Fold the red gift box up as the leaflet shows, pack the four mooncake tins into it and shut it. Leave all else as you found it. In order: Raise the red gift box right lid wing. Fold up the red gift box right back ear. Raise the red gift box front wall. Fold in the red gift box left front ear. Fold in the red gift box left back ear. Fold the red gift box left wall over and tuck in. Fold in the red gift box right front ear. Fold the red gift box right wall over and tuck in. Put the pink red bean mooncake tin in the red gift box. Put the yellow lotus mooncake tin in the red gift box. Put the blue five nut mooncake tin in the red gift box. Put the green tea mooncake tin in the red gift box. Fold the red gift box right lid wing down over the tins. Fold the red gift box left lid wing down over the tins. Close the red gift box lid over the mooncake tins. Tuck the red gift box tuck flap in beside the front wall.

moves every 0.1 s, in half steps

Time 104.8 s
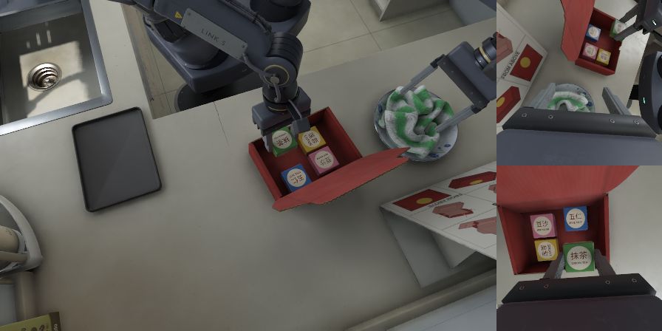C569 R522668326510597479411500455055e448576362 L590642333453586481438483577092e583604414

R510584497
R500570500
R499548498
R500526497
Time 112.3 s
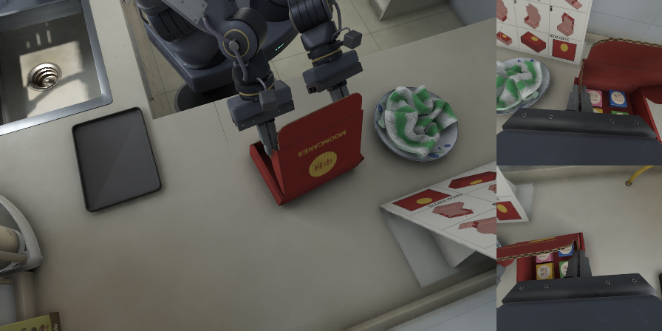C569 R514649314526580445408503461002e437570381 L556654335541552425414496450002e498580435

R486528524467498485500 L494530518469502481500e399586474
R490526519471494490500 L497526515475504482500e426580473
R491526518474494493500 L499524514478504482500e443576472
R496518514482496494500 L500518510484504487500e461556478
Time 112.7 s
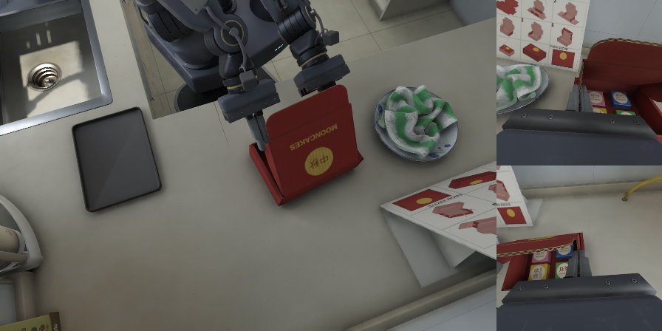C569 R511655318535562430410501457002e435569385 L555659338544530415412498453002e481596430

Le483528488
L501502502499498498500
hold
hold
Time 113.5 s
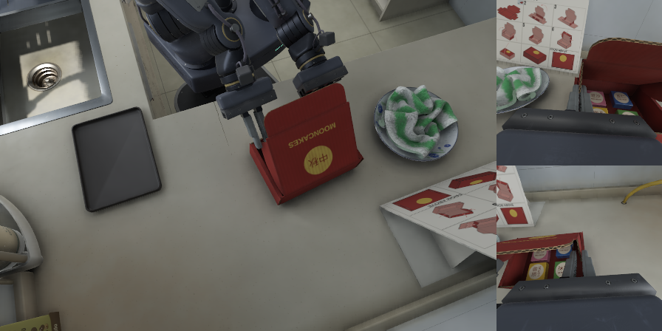C569 R510654321536560428410501456017e434569388 L555660338544526414411498454002e479600429

R469440567504500502540
R472440564507500505540e447514608
R488442549516500510540e448520553
R505450535530498517540e465514492
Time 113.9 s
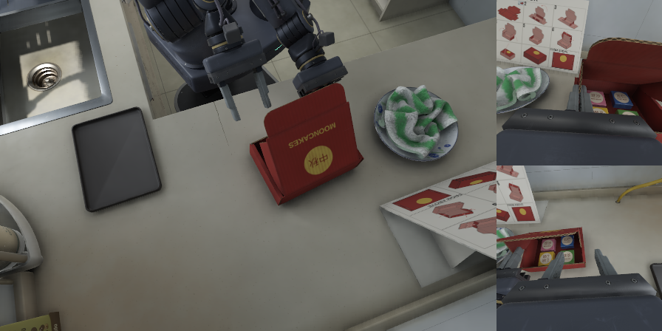C569 R504642333533565431410501457066e424571409 L555660338544526414411499454002e478600429

R519456523538496521540e494502455
R531456503546498524500
R542462479550498526500
R545490458543498521500
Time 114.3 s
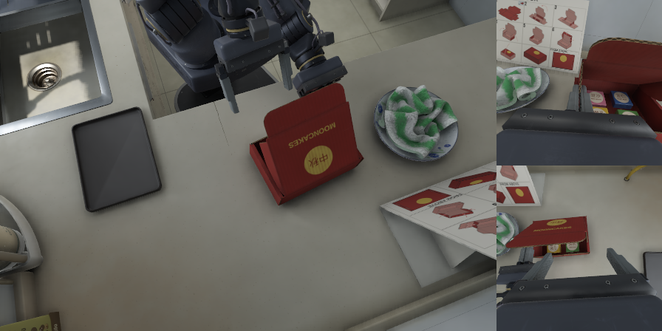C569 R510633333522587456411500455106e429569395 L555660339545526414411499454002e478600429

R537522454532500517500
R518544475528500516500
R498554504524500514500
R491572518517502512500
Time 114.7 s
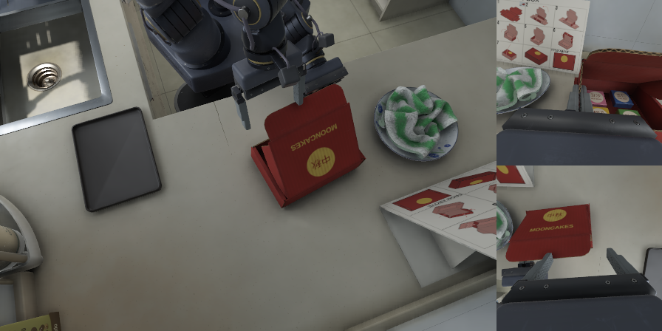C569 R514638329513597478412502453105e439569381 L555660338546525415412499452002e477602428

R493578516506504508500
R504568499496504501500
R512552483485502494500
R519536466474502490500
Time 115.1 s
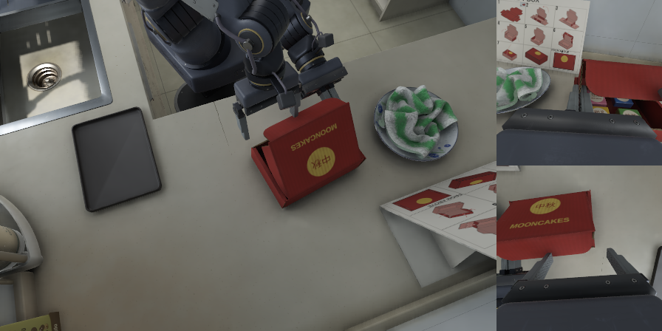C569 R514651329512597478411501454106e442570378 L555660338546525415412500453002e477602428

R517524468471502487500
R495510512491500495500
R470494558514500504500
R465460568528500506500
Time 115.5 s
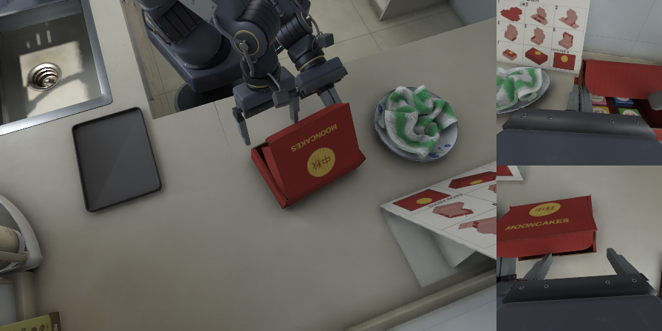C569 R513654330516595472411502454106e440569380 L555660338546526415412500453002e477602429

R477432550534500498500
R496426511540498488500
R512440474542494479500
R526468440540494473500
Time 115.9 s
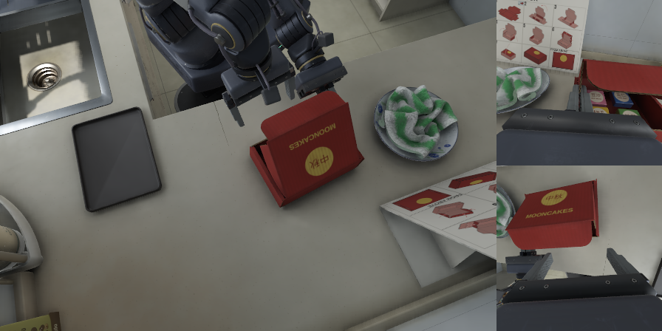C569 R512641333523597499413520455106e438569382 L555660338545526415412499453002e478601429

R535490422536494471500
R538518420531496472500
R537538423526498471500
R532554435518500472500
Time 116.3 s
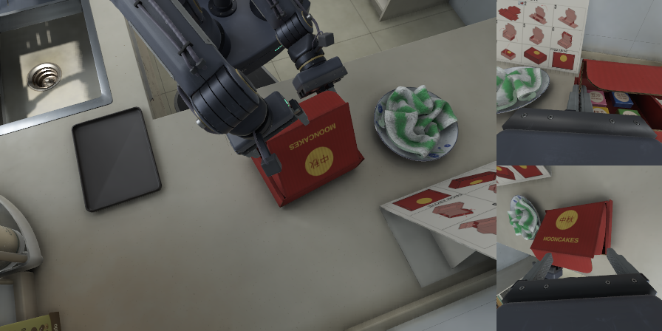C569 R519644317542588522422548460106e447575364 L555660338545526414412499453002e478601429

R531564446514500473500
R528564477508500481500
R525558505504500489500
R521544522501500494500
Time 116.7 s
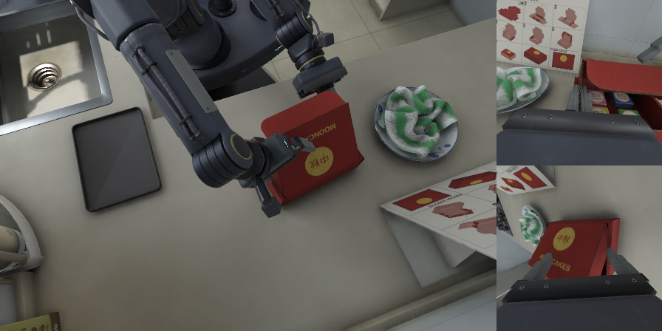C569 R524657310554579528429561464106e449582353 L555660338545526414412499453002e478601429

R512532518502502496500
R507516512
R503510510502500499500
hold
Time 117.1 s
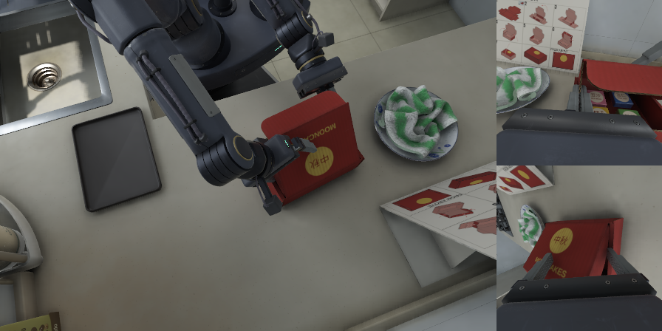C569 R526660311556579527430562464105e449583353 L555660338545526415412499453002e478601429

hold
Le510488500
Le527470498
Le543456499
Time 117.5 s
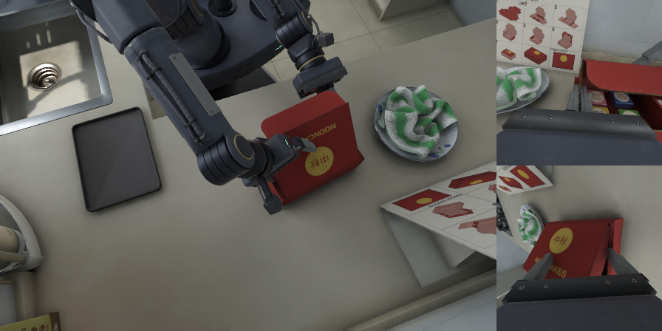C569 R526660312555579527430562464105e449582353 L555660338545526415412499453002e480598428

Le556448498
Le563446498
Le570448497
Le574452496
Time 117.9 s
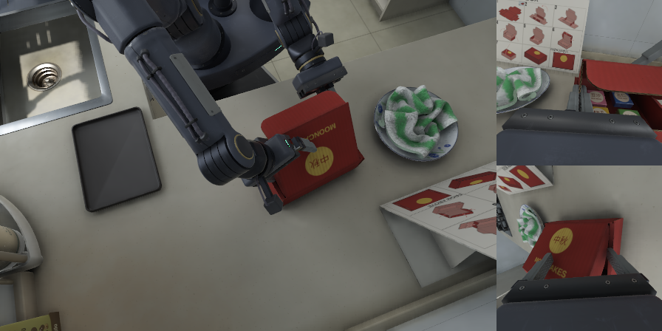C569 R526660312555579527430561464105e449583353 L555660338545526415412499453002e492588428

L500500503500502500520e577454496
L500498503e558468499
L498498504
L488492526500500503500
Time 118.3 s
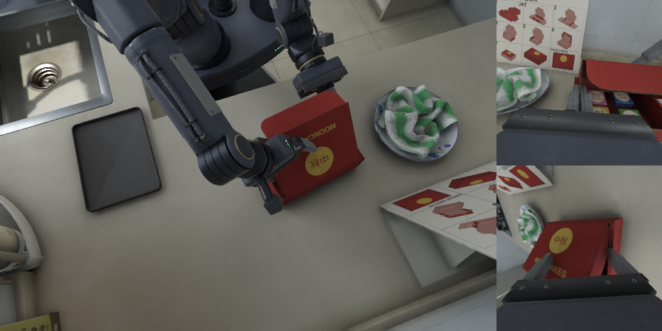C569 R526660312555579527430561464105e449583353 L555660338545526414411500454006e503582427

L472482554
L464476573e493466570
L460476577e510460575
R506514511498498507500 L454474561504500502500e522460577
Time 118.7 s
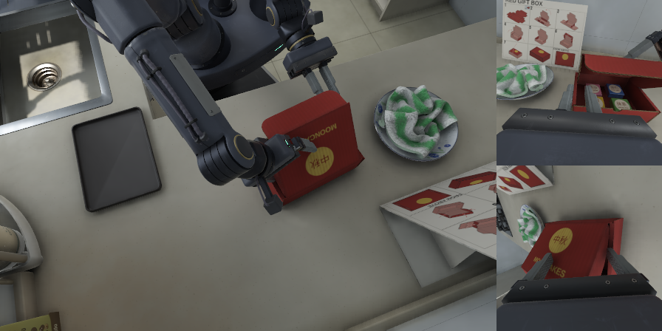C569 R526660312555579527430562464106e449583353 L548656351544526414411499454022e502576440

R509522514492496519500 L441468538508500504500e526464582
R510526515489496527500 L433466503516498507500e519476567
R510526512487496529500 L425466468522498511500e507488543
R507522512492498519500 L440480443520500509500e498500501
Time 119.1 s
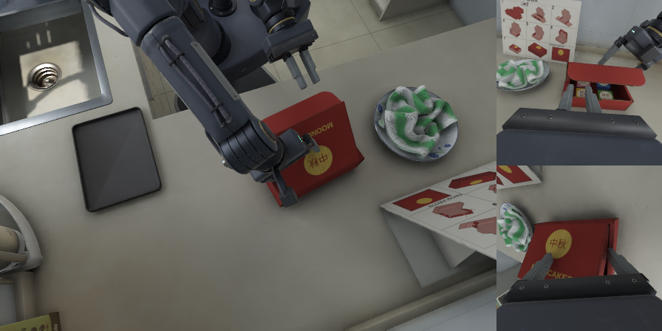C569 R527663312540589520421545459106e455581354 L535649353544537418412500453022e506570454

R505516509498498507500 L469500434514500507500
R503514510501498502500 L497520446508500504500
R503514510501498502500 L508534465
R503514510500500503500 L512544483
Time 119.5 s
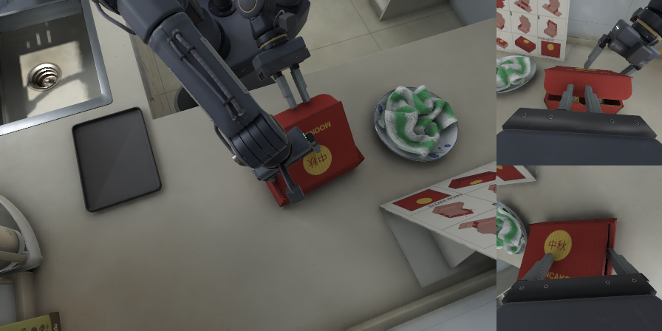C569 R527663313536591518419541457106e456581355 L531652342542544421412500453022e504573446

R505516509499500506500 L511550485
R505518509498500507500 L510546487
R505518509498500507500 L510540487
R505516509501500504500 L508526491
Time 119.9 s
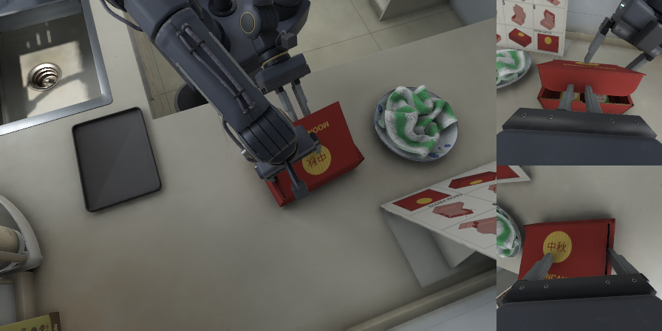C569 R528664313531594515417534456106e458580355 L533662339542544420412500453022e501578437

hold
hold
hold
R505520509496500508500 L501506504
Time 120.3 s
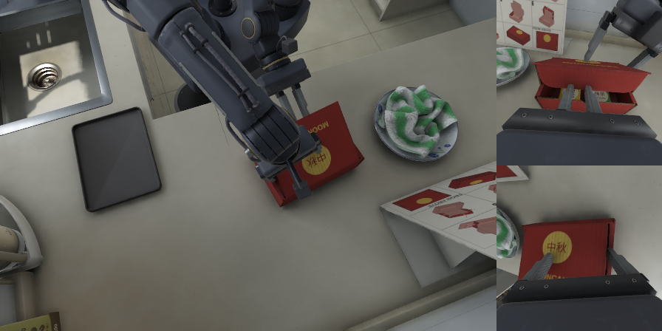C569 R528664313529594515417533456106e459580355 L533664338542544421412500453022e501578435

R506526511491500520500 L499514508
R506530511489500525500 L499514511
R505526509491500520500 L497506513
R499520506489500525500 L493494526
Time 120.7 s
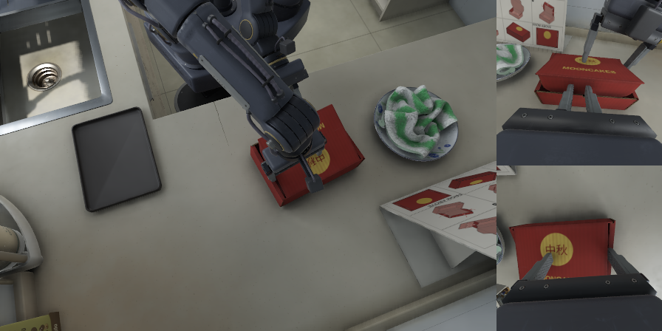C569 R528667313515599508413517453106e465580356 L532666340542544421412500453022e500579435

R495514504486500530500 L495482541
R494514502484502528500 L515470553
R496512501487502521500 L536464556
R497510500492502512500 L550464552
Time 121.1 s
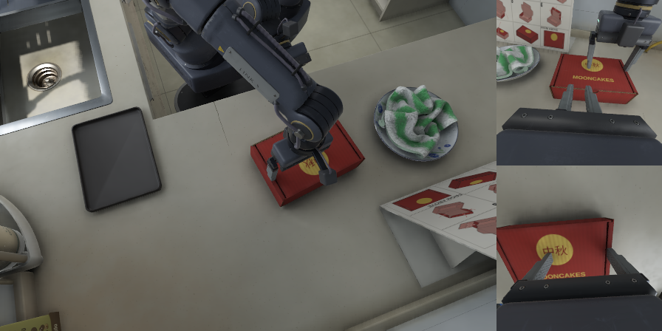C569 R528669314498600499412498453106e472580358 L535661349542544420412500453022e505574444

R497508500495500507500 L556464550
R497510500497500505500 L559464547
L558466545
L537478529
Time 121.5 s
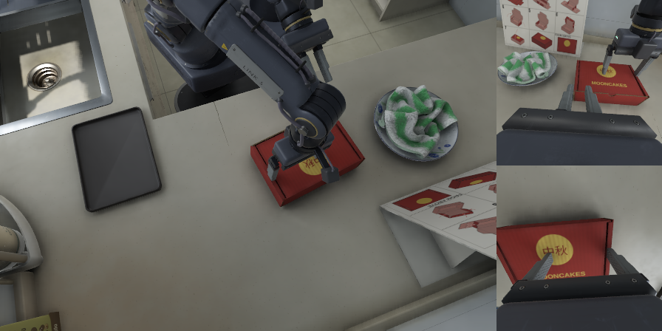C569 R528669314497600498412496453106e472580358 L547654359542544420412500453022e518567454

hold
hold
hold
hold
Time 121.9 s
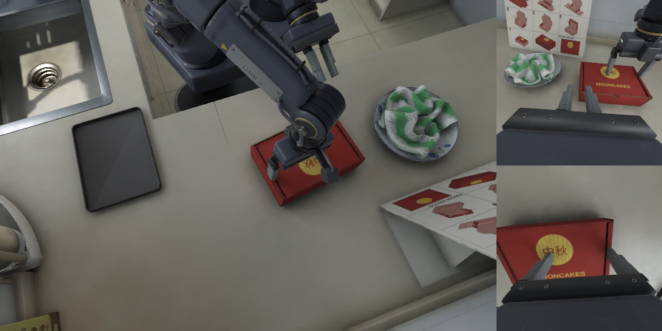C569 R528669314497600498412496452106e472580358 L548653360542544421412500453022e520566456

hold
hold
L502498499
hold
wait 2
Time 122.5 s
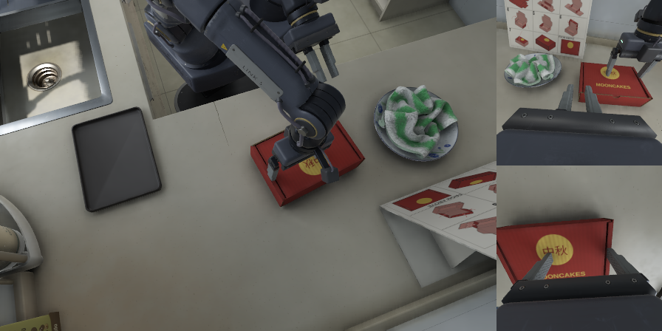C569 R528669314497600498412496452106e472580358 L549653360542544421412500453022e520566455

R497480503 L500500503500500500540
R493450504 L500500503500500500540
R474430500 L500498503500500500540
R451430494 L500498503500500500540
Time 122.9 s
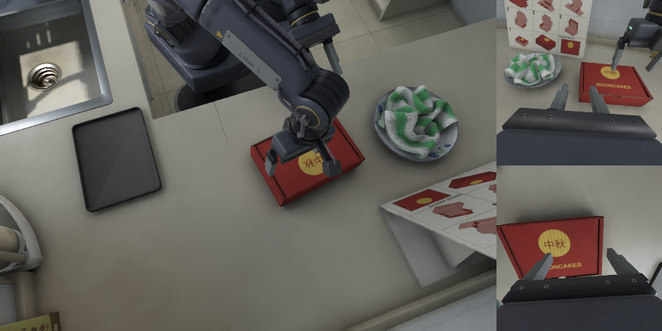C569 R525660313495600497412494453106e470578361 L549653360542544421412500453048e520566456

R431434489 L498498501500500500540
R422438487
R416440489
R419444489 L500500503
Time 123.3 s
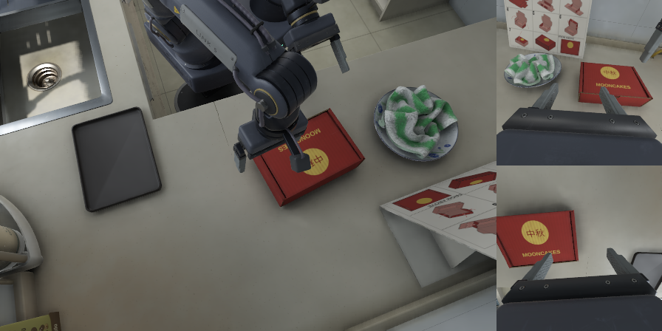C569 R509647311495600497412494453106e459573366 L549653360542544421412500453080e520566456

R448464493
hold
hold
hold
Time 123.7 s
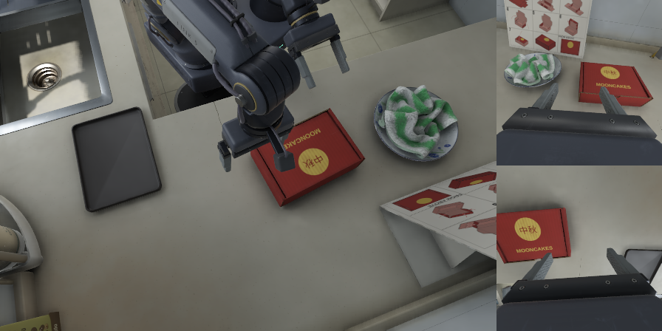C569 R504644310494600497412494453106e455572368 L549653360542544421412500453080e520566455

R500498503
hold
hold
L499500506
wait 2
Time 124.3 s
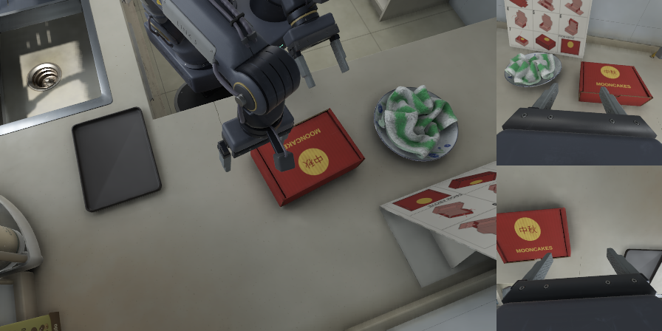C569 R504644310494600497412494453106e455572368 L549653360542544421412500453080e520566456

hold
hold
hold
hold
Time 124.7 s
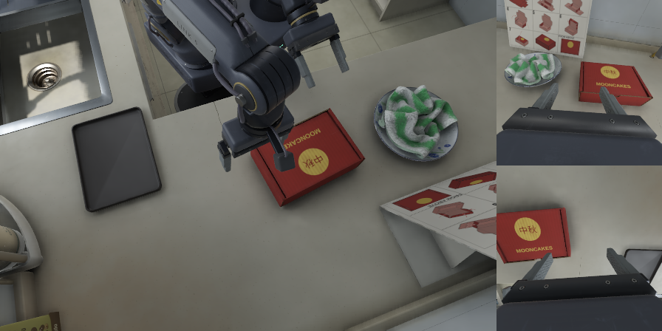C569 R504644310494600497412494453106e455572368 L549653360542544421412500453080e520566456

hold
hold
hold
hold
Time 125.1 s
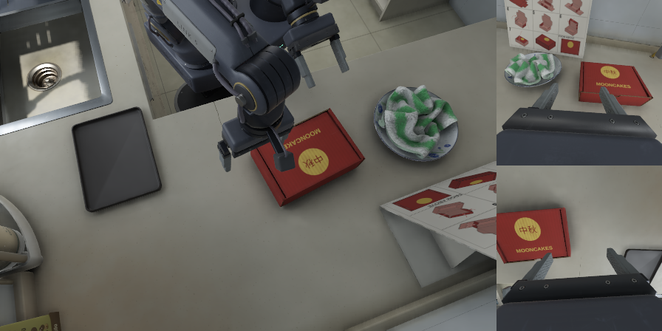C569 R504644310494600497412494453106e455572368 L549653360542544421412500453080e520566456

done
